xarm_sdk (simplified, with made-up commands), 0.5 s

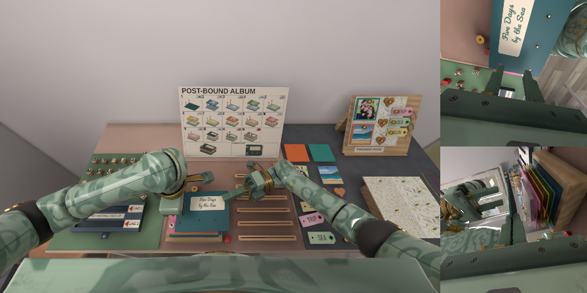R 311 -19 911, -38 92 -7, 1 -7 -100, 2. L 278 112 949, 0 1 -100, -100 0 0, 37. Base. Head 0 54. Camera 108 0 1472, 58 0 -81, 0 -100 0
right.set_servo_cartesian([310.5, -19.4, 910.7, -93.8, 0.8, 22.5])
right.set_gripper_position(14)
left.set_servo_cartesian([278.4, 112.2, 948.9, 179.8, 0.4, -90.0])
left.set_gripper_position(284)
base.move(0.0, 0.0, 0.0)
head.move(0.0, 54.3)

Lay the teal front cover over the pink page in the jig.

right.set_servo_cartesian([309.9, -10.8, 910.2, -93.6, 1.6, 22.4])
right.set_gripper_position(0)
left.set_servo_cartesian([278.0, 111.9, 948.8, 179.8, 0.4, -90.0])
head.move(0.1, 54.3)
